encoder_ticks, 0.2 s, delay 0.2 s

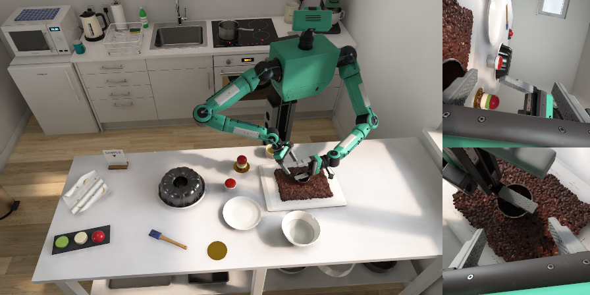R joints 47 69 -75 132 45 -45 28, 470 -216 116, 45 43 -78, 68 -74 -1, 92. L joints 41 14 -70 85 124 -25 7, 525 -206 131, 4 -100 -6, -1 -6 100, 110. Torso joints 795. Base. Camera 1437 -870 1443, -66 18 -73, 29 96 -2
2583,2838,1191,3545,2559,1536,2371,92,2510,2202,1256,3018,3458,1761,2125,110,795,0,0,2048

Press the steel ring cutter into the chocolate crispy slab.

2583,2839,1191,3545,2559,1536,2371,92,2505,2199,1261,3011,3458,1756,2118,110,795,0,0,2048
